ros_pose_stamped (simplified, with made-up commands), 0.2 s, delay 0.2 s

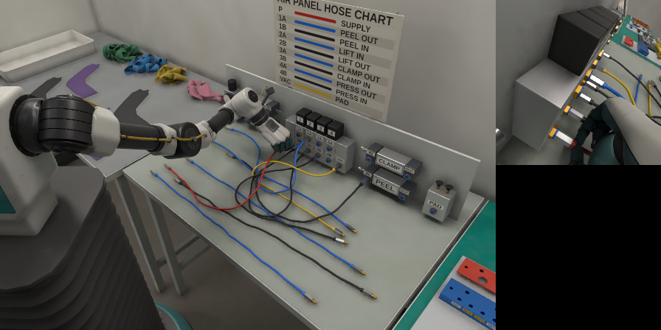R 486 -604 30, 18 -14 -98, -59 -80 1, 0, tips 18 36 107, 19 51 108, 7 45 63, -10 43 56, -22 41 51. Base. Camera -611 -627 854, 77 11 -63, 8 -99 -7
pose: {position: {x: 0.4863, y: -0.6038, z: 0.0295}, orientation: {x: 0.944, y: -0.311, z: 0.105, w: 0.037}}
gripper: {position: 0.0000}
thumb: {thumb_x: 0.0177, thumb_y: 0.0365, thumb_z: 0.1069}
index: {index_x: 0.0191, index_y: 0.0513, index_z: 0.1081}
middle: {middle_x: 0.0067, middle_y: 0.0448, middle_z: 0.0625}
ring: {ring_x: -0.0099, ring_y: 0.0427, ring_z: 0.0561}
little: {little_x: -0.0220, little_y: 0.0414, little_z: 0.0507}
base: {forward: 0.0000, left: 0.0000, turn_left: 0.000}

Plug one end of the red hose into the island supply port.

pose: {position: {x: 0.4854, y: -0.6039, z: 0.0335}, orientation: {x: 0.943, y: -0.312, z: 0.106, w: 0.037}}
gripper: {position: 0.0090}
thumb: {thumb_x: 0.0172, thumb_y: 0.0293, thumb_z: 0.1071}
index: {index_x: 0.0172, index_y: 0.0652, index_z: 0.1080}
middle: {middle_x: 0.0057, middle_y: 0.0437, middle_z: 0.0726}
ring: {ring_x: -0.0099, ring_y: 0.0401, ring_z: 0.0653}
little: {little_x: -0.0210, little_y: 0.0397, little_z: 0.0566}
base: {forward: 0.0001, left: -0.0001, turn_left: 0.000}
